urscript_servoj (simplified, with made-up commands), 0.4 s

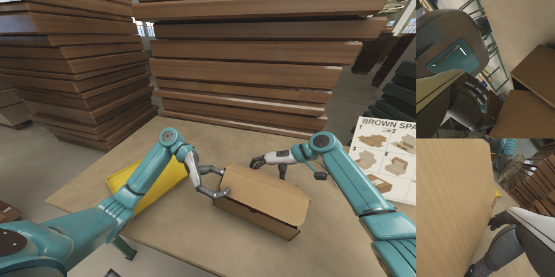R joints 69 7 -39 54 75 -82 -62, 590 -29 888, 0 10 -99, 0 99 10, 96, tips 15 -12 123, 22 108 123, 4 107 125. L joints 33 24 -10 106 109 -100 -151, 415 92 983, 30 -94 -19, 94 26 20, 29, tips 13 -25 124, 21 -68 126, 4 -69 126. Torso joints 266. Base. Head 24 37. Camera 164 36 1336, 73 33 -59, 41 -91 0
right: servoj([1.2014, 0.1244, -0.6743, 0.9485, 1.3095, -1.4370, -1.0791])
right: rq_move(0)
right: set_thumb([0.015, -0.012, 0.123])
right: set_index([0.022, 0.108, 0.123])
right: set_middle([0.004, 0.107, 0.125])
left: servoj([0.5779, 0.4207, -0.1666, 1.8484, 1.9083, -1.7525, -2.6313])
left: rq_move(179)
left: set_thumb([0.013, -0.025, 0.124])
left: set_index([0.021, -0.068, 0.126])
left: set_middle([0.004, -0.069, 0.126])
set_torso([0.266])
set_base([0.000, 0.000, 0.0000])
set_head([0.4231, 0.6371])

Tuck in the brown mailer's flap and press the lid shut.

right: servoj([1.2014, 0.1246, -0.6744, 0.9484, 1.3095, -1.4370, -1.0804])
right: set_thumb([0.015, -0.012, 0.124])
right: set_index([0.022, 0.106, 0.124])
right: set_middle([0.004, 0.106, 0.126])
left: servoj([0.5602, 0.4281, -0.1625, 1.8917, 1.8399, -1.7407, -2.7307])
left: rq_move(181)
left: set_thumb([0.007, -0.025, 0.123])
left: set_index([0.022, -0.068, 0.125])
left: set_middle([0.004, -0.071, 0.126])
set_base([0.000, 0.000, 0.0001])
